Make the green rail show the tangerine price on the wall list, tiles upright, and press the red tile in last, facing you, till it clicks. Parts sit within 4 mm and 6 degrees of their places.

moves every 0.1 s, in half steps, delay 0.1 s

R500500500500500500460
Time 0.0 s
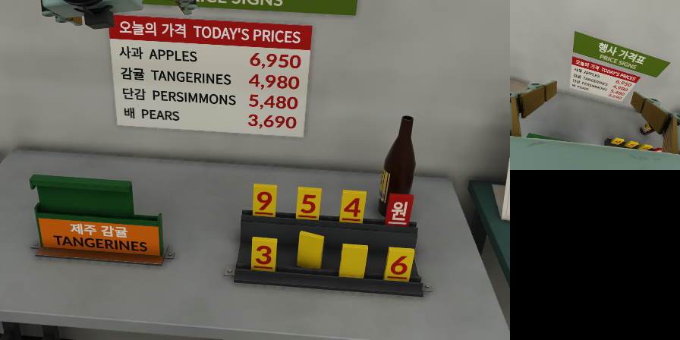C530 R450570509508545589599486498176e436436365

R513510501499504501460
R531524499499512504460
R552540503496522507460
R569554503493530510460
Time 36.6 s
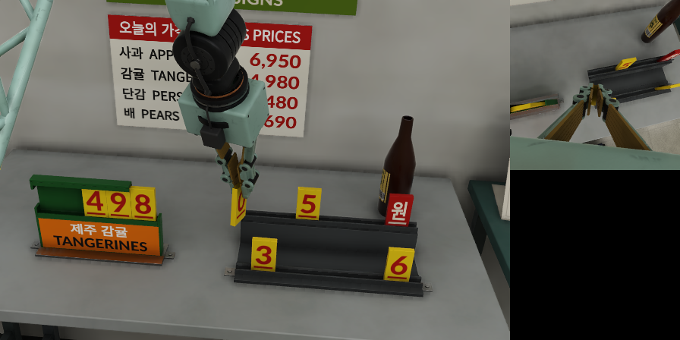C530 R495645494519592534587500450009e462463413

R473496510501538496500
R469510495499540499500
R470502505500538497500
R470502505501538496500
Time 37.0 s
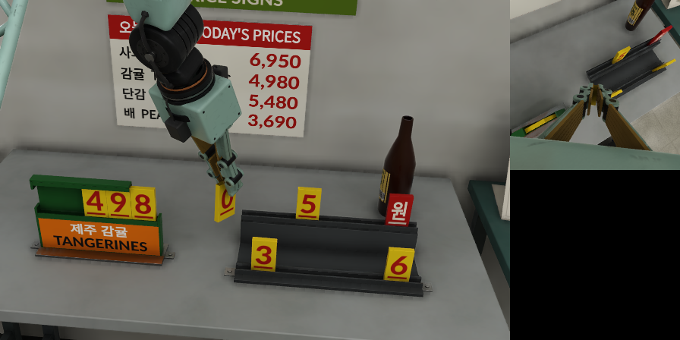C530 R490645495529592528571499429009e452464417

R470500505500538497500
R472502506500538497500
R472504503501538496500
R472502503501538496500
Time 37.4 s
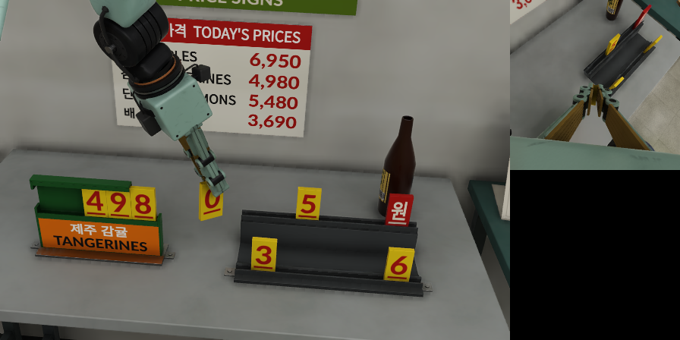C530 R483646496539590517544498410009e443467422

R472500503503538497500
R472502503503538497500
R470504505503538497500
R469504503501538499500
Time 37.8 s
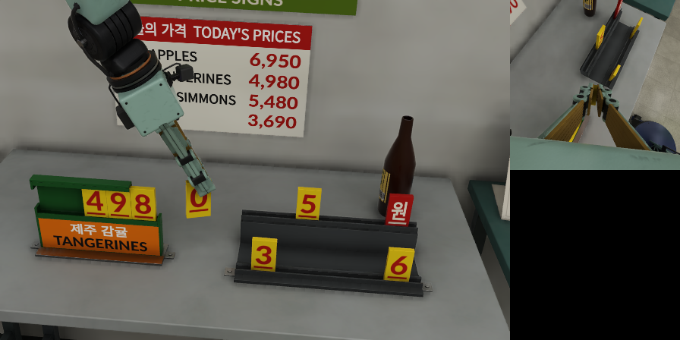C530 R478646497544589509520500402009e436471427

R472502503501534499500
R472504503501528499500
R472502503501520499500
R473502505500510500500
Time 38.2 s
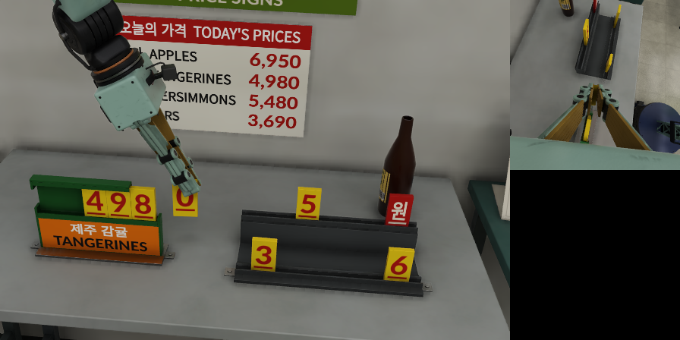C530 R470646498546589498494501400009e431475431

R482502502500504500500
hold
hold
R500500500
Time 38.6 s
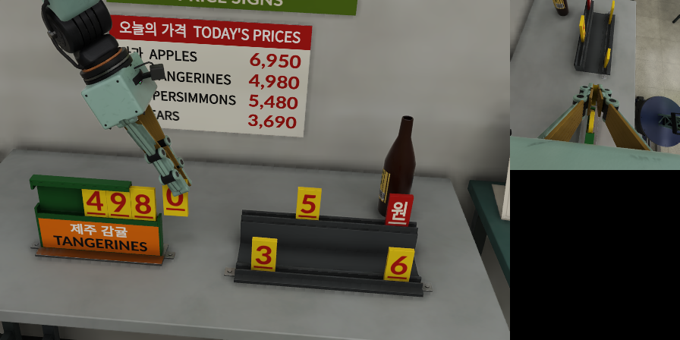C530 R468647498546588497492501400009e430476432

hold
hold
R484500502
R466500503
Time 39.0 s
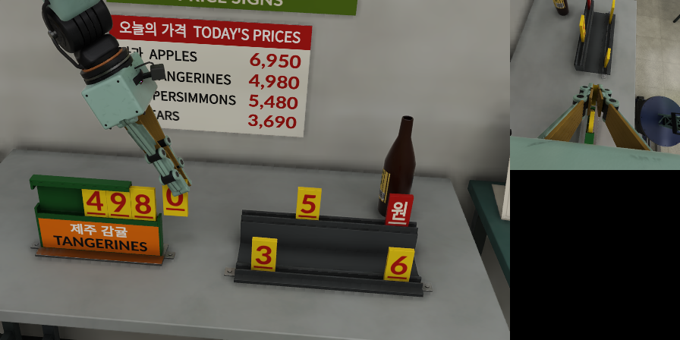C530 R466647498546589497492501400009e429476431

R455498504
R455500504
R456500502499500501500
R462500502
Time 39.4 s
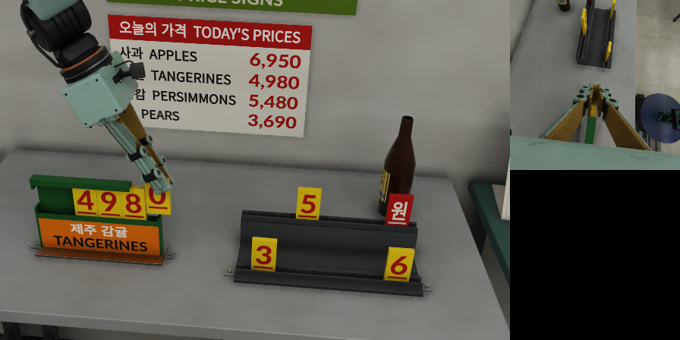C530 R456646499547588497493501400009e423476432

R473500502
R482502502
R492508500
R499514499
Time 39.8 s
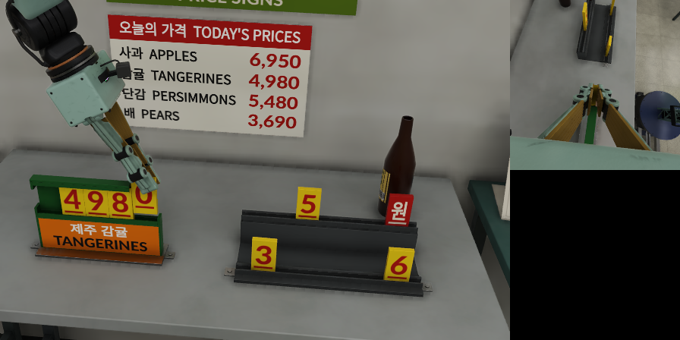C530 R453647499546589497493500400009e420477432

R503520500
R500522500
R500522500
R500518500
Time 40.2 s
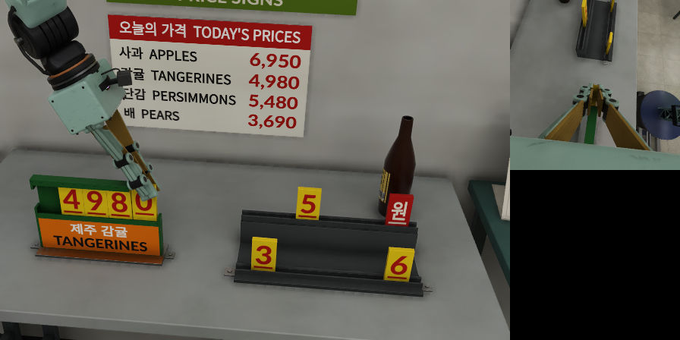C530 R453652499546589497493501400009e420480435

hold
hold
R500506500500500500531
hold
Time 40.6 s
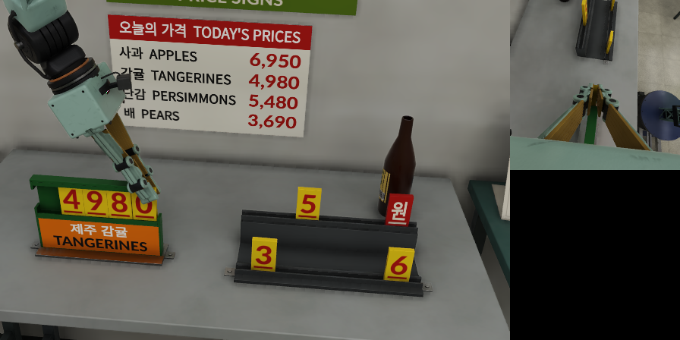C530 R453652499546589497493501400011e420480435

hold
hold
hold
hold
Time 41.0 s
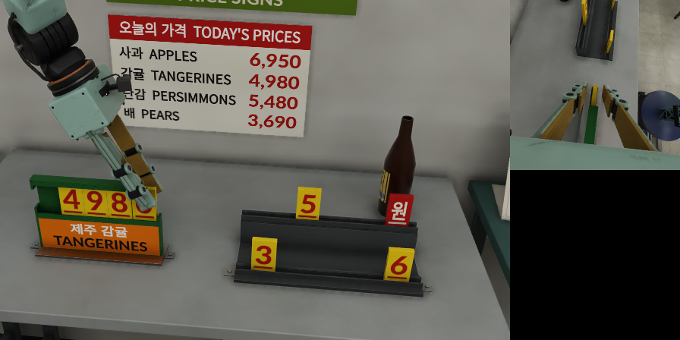C530 R453653499546589497493501400040e420480436

R511490500
R530476498
R555468498
R581468500
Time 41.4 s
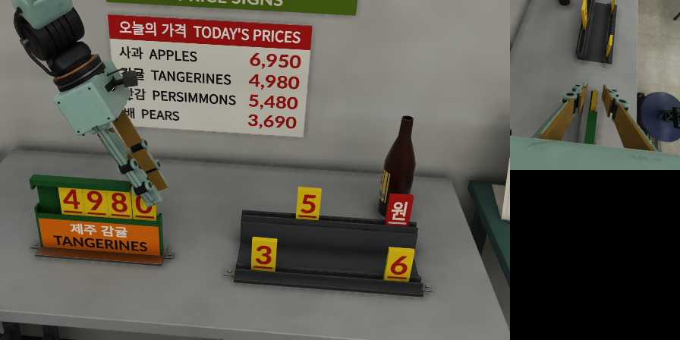C530 R459649499546589497493501400040e424477433

R601476505499500499500
R608490509500498497500
R608502512500498494500
R609504514
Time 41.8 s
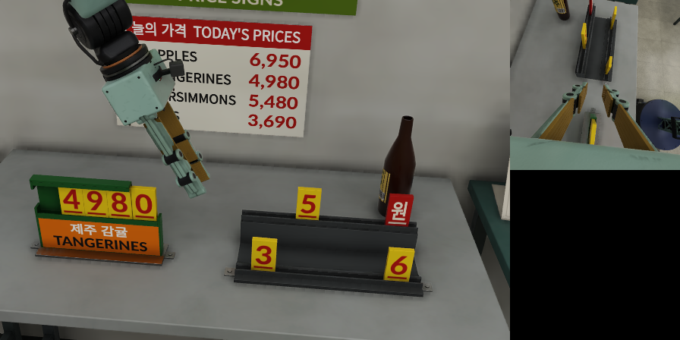C530 R482646500547588497493500400040e438477432

R609504514501498493500
R612502514501498493500
R609502514501498493500
R609502514501498493500
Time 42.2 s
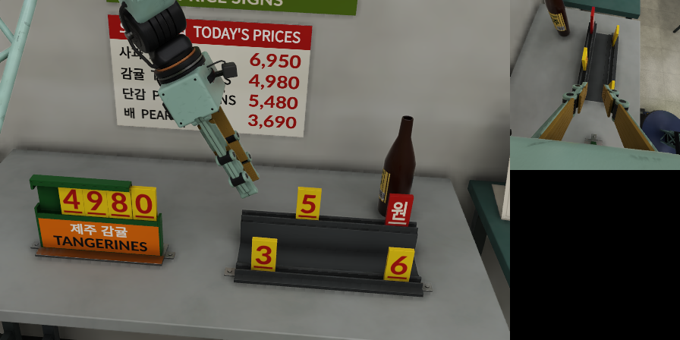C530 R506646503549587497494500400040e452480434

R608500512501498493500
R609498514
R611496512501498496500
R611496512
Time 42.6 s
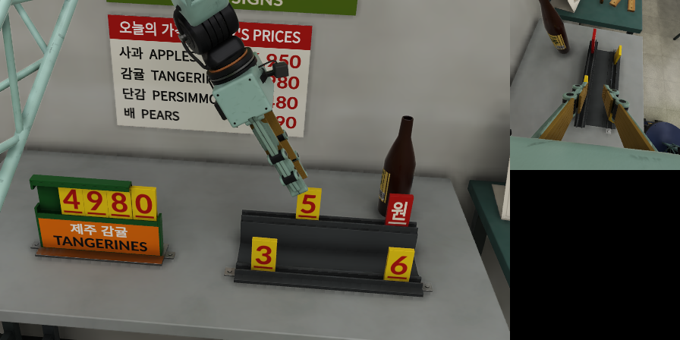C530 R529646506550586496495499400040e466484434

R609494511
R609492511
R605492509
R596494510
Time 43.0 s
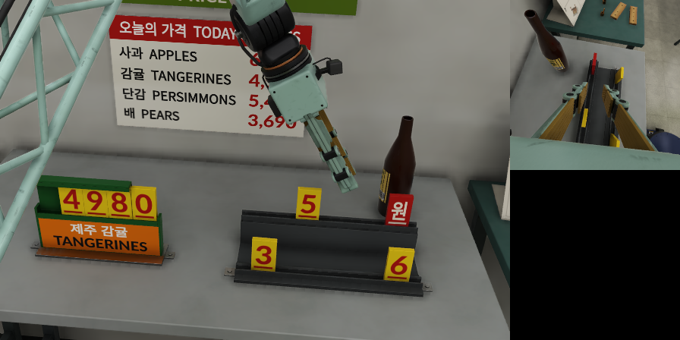C530 R553645508550587496495499400040e479488433

R578496508
R551496508
R523498505
R507500504
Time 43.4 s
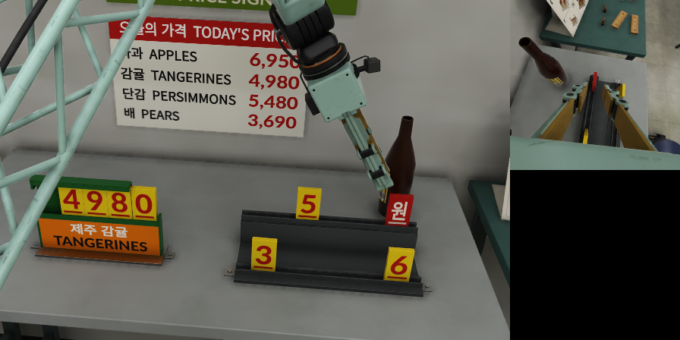C530 R565644509550586497495500400040e486491433

hold
hold
hold
R514512500
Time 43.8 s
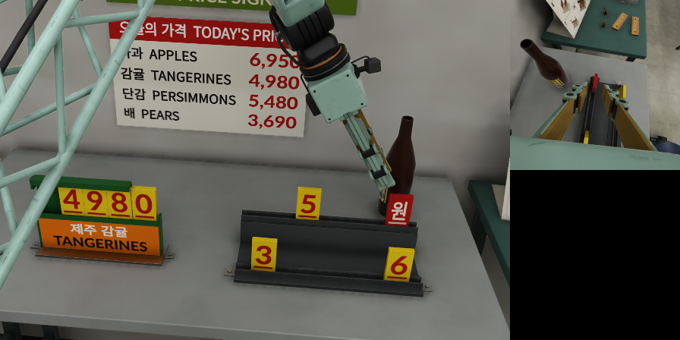C530 R565644509551586498495500400040e485491433

R530524498
R541536498
R541536498
R537536499
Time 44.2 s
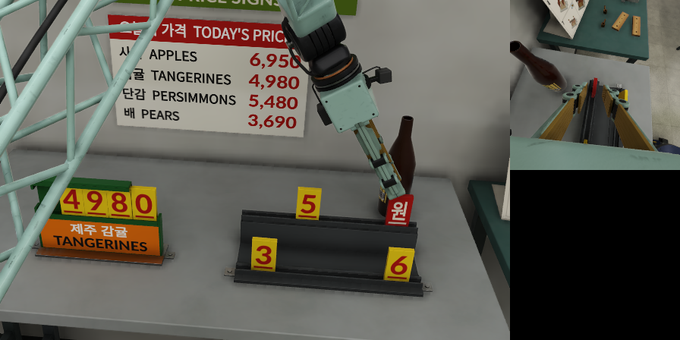C530 R573651509551586497495500400040e491496435

R531536499
R524528498
R518524498
R511512500
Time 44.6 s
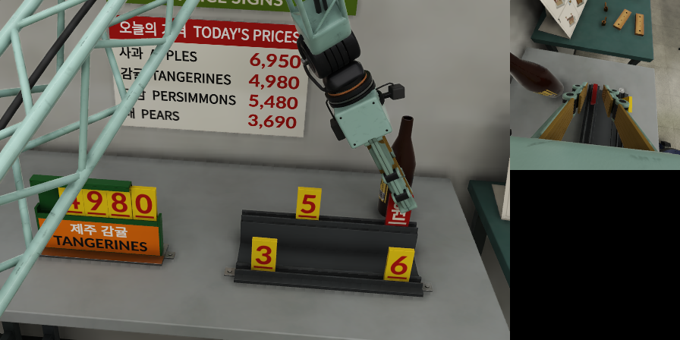C530 R578657508551586497495500400040e496501437

hold
hold
hold
R500502500500500500460
hold
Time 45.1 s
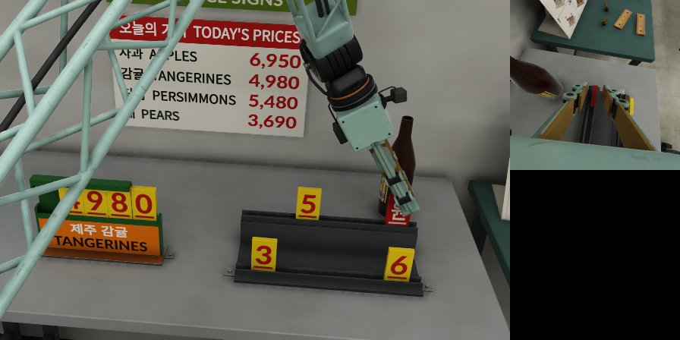C530 R579658508551586498495500400040e496502437

R500500500
hold
hold
hold
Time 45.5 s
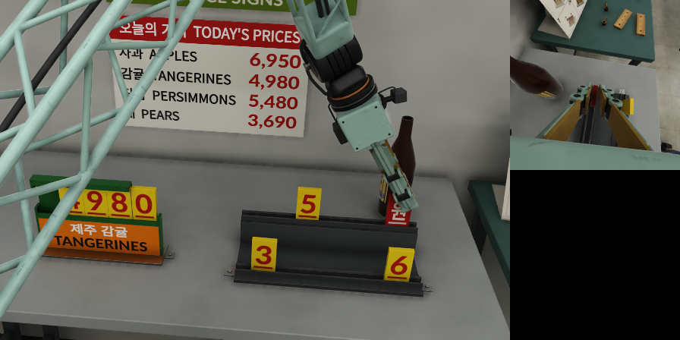C530 R579658508551586498495500400009e496502437

R500496500
R500474500
R497452500
R484442499
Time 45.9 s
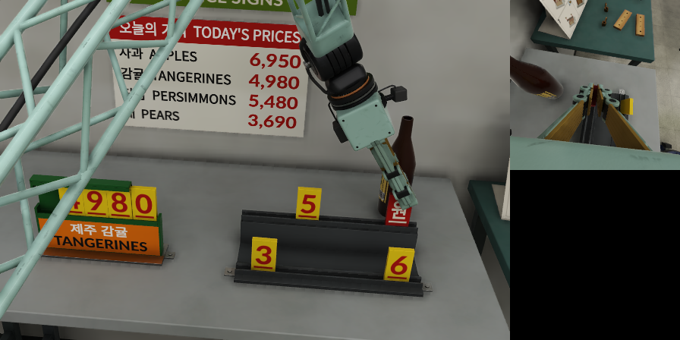C530 R579654509552586498495500400009e495498435

R467450496
R438470490
R409490487
R395500488
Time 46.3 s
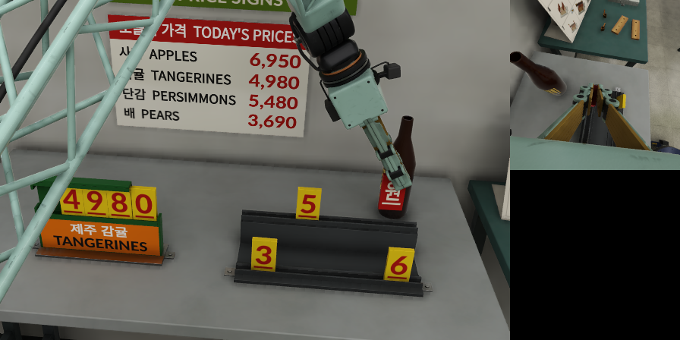C530 R566645507552586499496501400009e486490432

R391502486
R392502485496504501500
R392504485
R389504485
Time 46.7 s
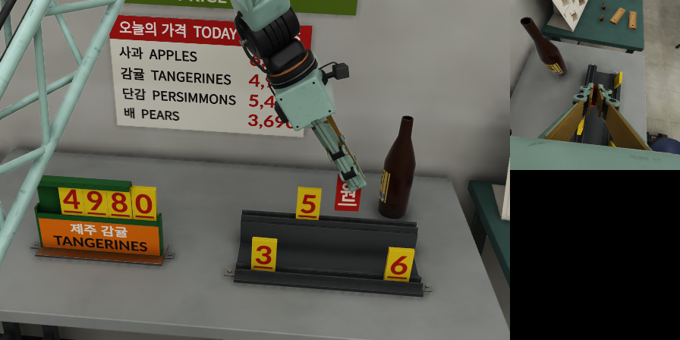C530 R543646504553585498495501400009e472484433

R389502485
R389502485499502504500
R389504485
R389502485497504503500
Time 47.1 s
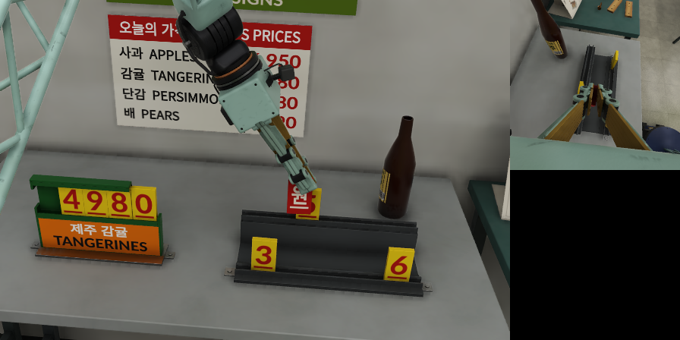C530 R519646500553585498494501400009e458480433

R391502486
R391504486
R391504489
R394502492
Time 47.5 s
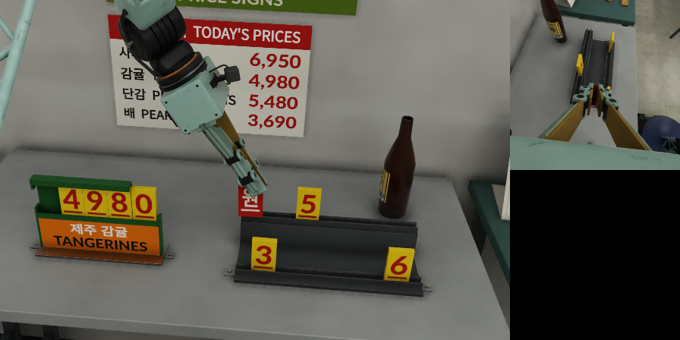C530 R495646498553585497493501400009e443478433

R397502498
R401502502
R410502504
R432500504499502504500
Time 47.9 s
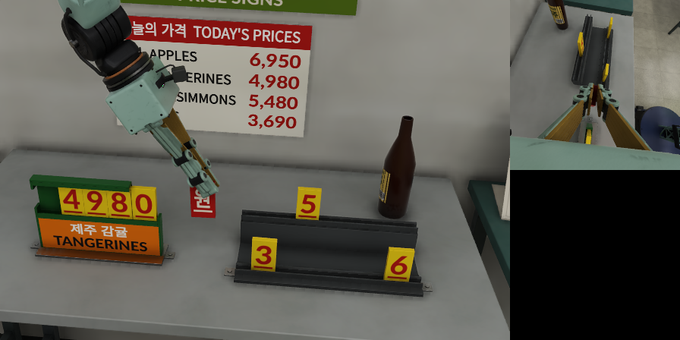C530 R474646497553585496493500400009e430477433

R455502504
R479502502
hold
hold
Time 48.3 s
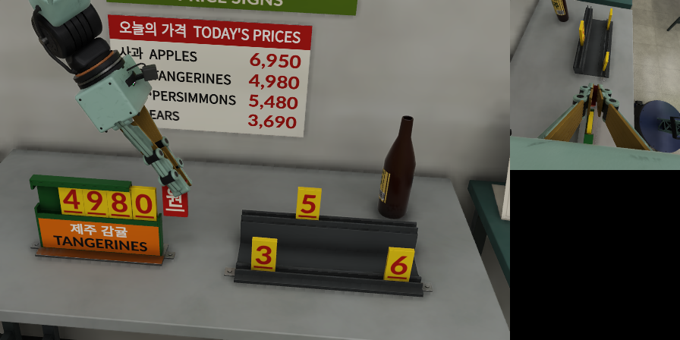C530 R468646498552586496492500400009e427477433

R501500501
hold
R492500500
R476500502
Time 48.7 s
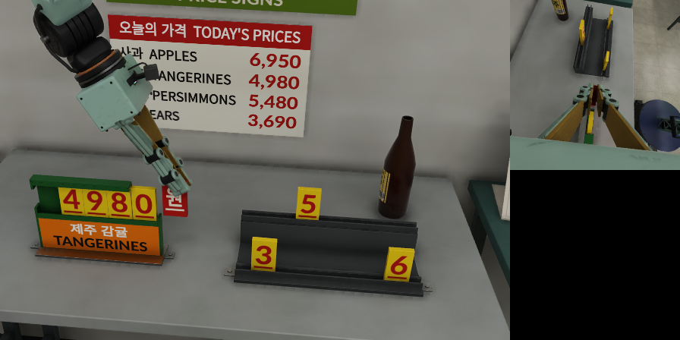C530 R468646498551586496492500400009e427477433

R462500505
R455500504
R455500504
R459500502
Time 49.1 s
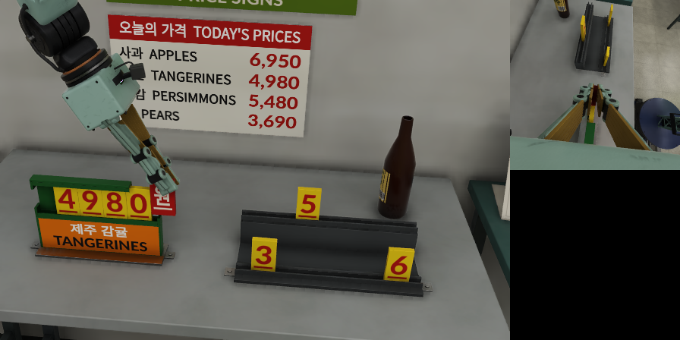C530 R458646499552585496492500400009e421478433

R468502502
R479502502
R487504502
R494510500
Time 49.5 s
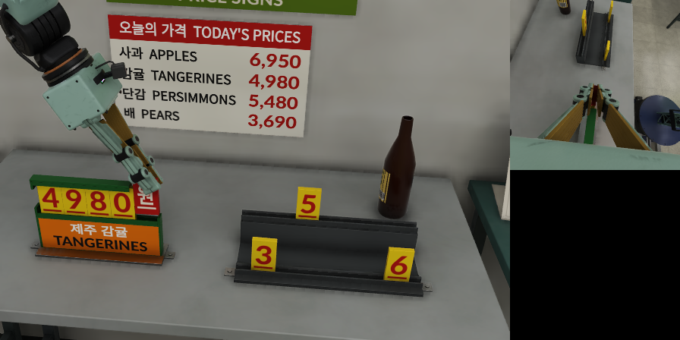C530 R453647499552586496492500400009e418479434

R499516501
R501522501
R503522500
R503518500
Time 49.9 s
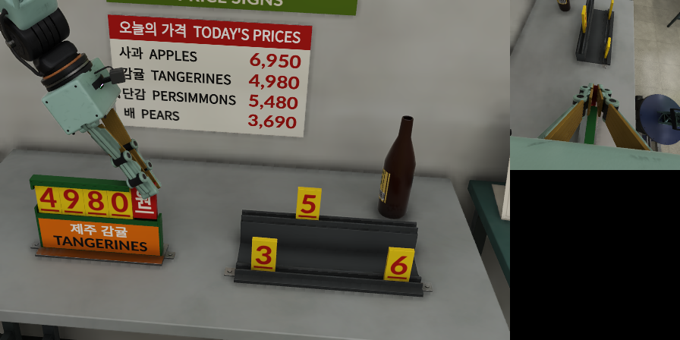C530 R453651499551586495492499400009e418481436

R500516500
R500518500
R500524500
R500532500
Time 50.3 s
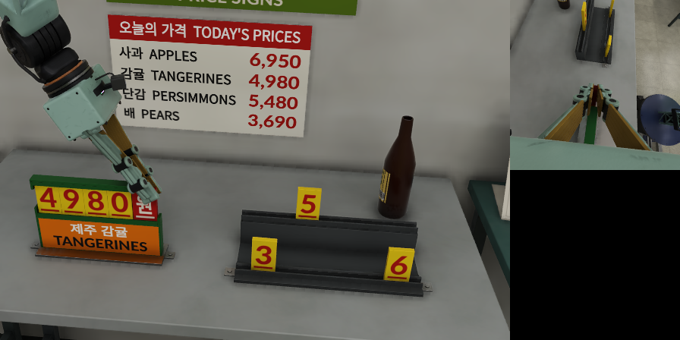C530 R453652499551586496492500400009e418482437

R500534500
hold
R503534500
hold
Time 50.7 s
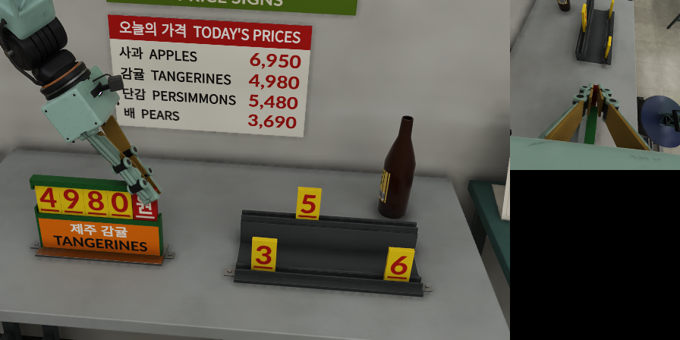C530 R453652499553585496492500400009e417483438

hold
R503520500
R501510499
R501504499
R500500500
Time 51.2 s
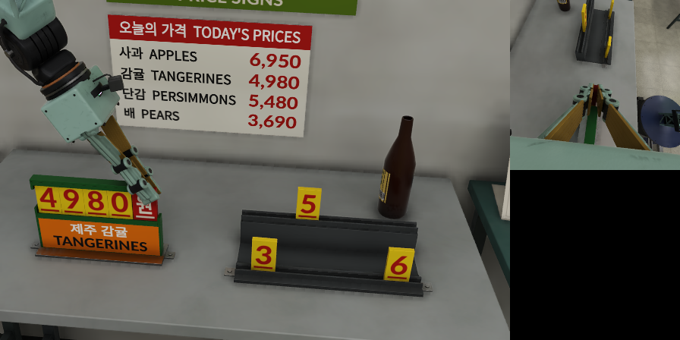C530 R453652499553585496492500400009e417483437

hold
hold
R500504500
R500508500500500506500
hold
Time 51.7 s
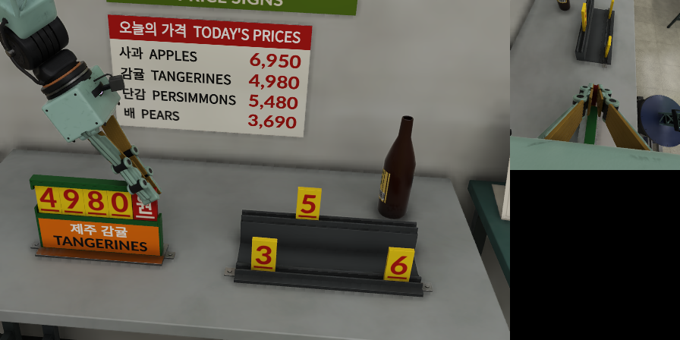C530 R453652499552585496492500400009e417482437

hold
R500508500499500501531
hold
hold
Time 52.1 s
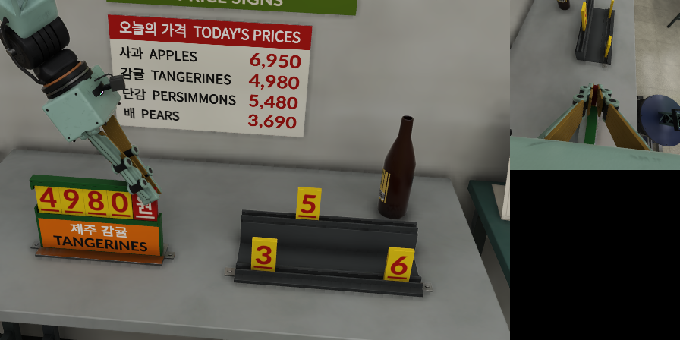C530 R453653499552585495492499400015e417483438

R501500499501500501500
hold
hold
R500496500
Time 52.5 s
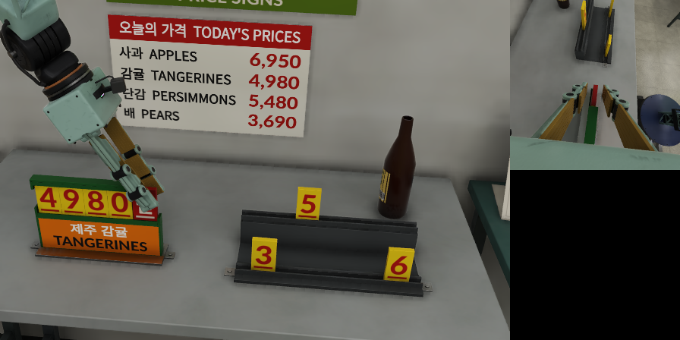C530 R453653499552585496492499400040e417483438

R500478500
R500456500
R501436499
R501424496
